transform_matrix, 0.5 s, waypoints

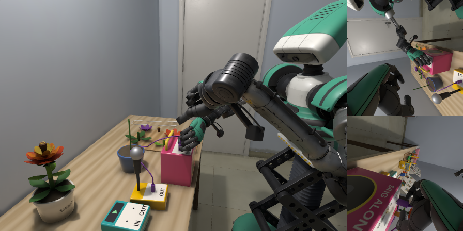R 573 105 161, 87 7 -49, -8 100 0, 17, tips 17 25 107, 17 69 108, 6 44 74, -10 40 66, -21 39 59. L 559 296 346, 68 -40 -61, 51 86 0, 18, tips 17 -23 107, 17 -70 108, 6 -44 74, -10 -40 66, -22 -39 59. Base. Camera 584 790 527, 1 -94 -33, -100 -1 1
right matrix: -0.490 -0.075 0.868 0.573 -0.037 0.997 0.066 0.105 -0.871 0.000 -0.492 0.161; gripper: 0.017; thumb: 0.017 0.025 0.107; index: 0.017 0.069 0.108; middle: 0.006 0.044 0.074; ring: -0.010 0.040 0.066; little: -0.021 0.039 0.059
left matrix: -0.523 0.509 0.684 0.559 0.309 0.861 -0.405 0.296 -0.794 -0.001 -0.607 0.346; gripper: 0.018; thumb: 0.017 -0.023 0.107; index: 0.017 -0.070 0.108; middle: 0.006 -0.044 0.074; ring: -0.010 -0.040 0.066; little: -0.022 -0.039 0.059
base: 0.000 0.000 0.000

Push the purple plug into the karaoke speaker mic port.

right matrix: -0.490 -0.075 0.868 0.573 -0.037 0.997 0.066 0.105 -0.871 0.000 -0.491 0.161; gripper: 0.008; thumb: 0.018 0.030 0.107; index: 0.018 0.061 0.108
left matrix: -0.523 0.509 0.683 0.559 0.309 0.861 -0.405 0.296 -0.794 -0.001 -0.608 0.346; gripper: 0.019; thumb: 0.017 -0.024 0.107; middle: 0.006 -0.044 0.073; little: -0.022 -0.040 0.059
